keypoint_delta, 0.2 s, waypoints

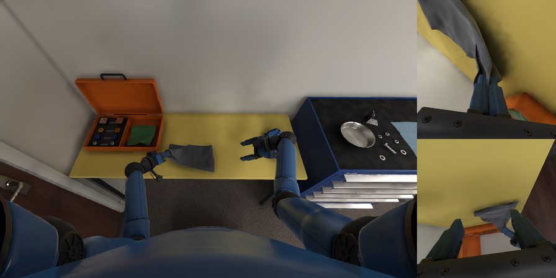R 183 798 435, -75 66 9, -12 0 -99, 79. L -224 824 433, 40 61 69, -84 55 0, 6. Base. Head 0 57. Camera 887, 0 84 54, 100 0 0

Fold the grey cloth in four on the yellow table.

R500500500 L488513499510495500501499500 B500500500
